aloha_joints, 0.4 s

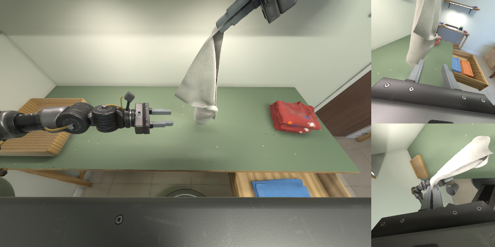R joints 125 40 -82 105 -57 37 16, 476 -86 1284, 9 72 -69, -13 -68 -73, 3. L joints 74 56 -96 134 -6 -4 -109, 418 64 1008, 20 -95 -24, -98 -21 0, 45. Torso joints 698. Base. Head 0 54. Camera 123 0 1384, 58 0 -81, 0 -100 0
[1.289, 0.980, -1.670, 2.345, -0.100, -0.069, -1.907, 0.40, 2.180, 0.693, -1.426, 1.840, -0.987, 0.654, 0.276, 0.02, 0.698, 0.000, 0.000, 0.000, 0.001, 0.951]

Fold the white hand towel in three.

[1.289, 0.981, -1.670, 2.345, -0.100, -0.069, -1.907, 0.40, 2.183, 0.693, -1.428, 1.843, -0.986, 0.652, 0.255, 0.00, 0.698, 0.000, 0.000, 0.000, 0.003, 0.950]
